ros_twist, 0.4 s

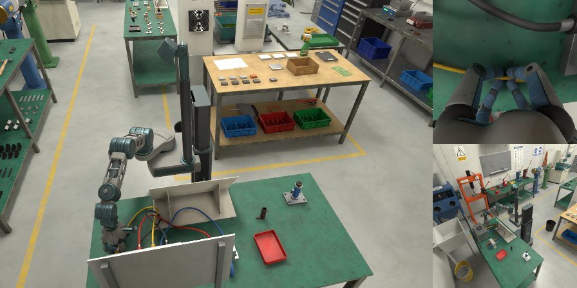R 332 592 17, 0 2 -100, 83 56 1, 16, tips 0 -17 157, 18 0 157, 0 19 157, -17 0 156. Base. Camera 84 1363 1271, -19 -73 -66, -97 22 4

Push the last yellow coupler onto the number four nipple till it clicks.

twist: {linear: {x: 0.000, y: 0.000, z: 0.000}, angular: {x: 0.00, y: 0.00, z: 0.00}}
gripper: {position: 0.000}
thumb: {thumb_x: 0.000, thumb_y: 0.009, thumb_z: -0.005}
index: {index_x: -0.013, index_y: 0.000, index_z: -0.007}
middle: {middle_x: 0.000, middle_y: -0.010, middle_z: -0.010}
ring: {ring_x: 0.010, ring_y: 0.000, ring_z: -0.008}
cmd_vel: {linear: {x: 0.000, y: 0.000}, angular: {z: 0.000}}
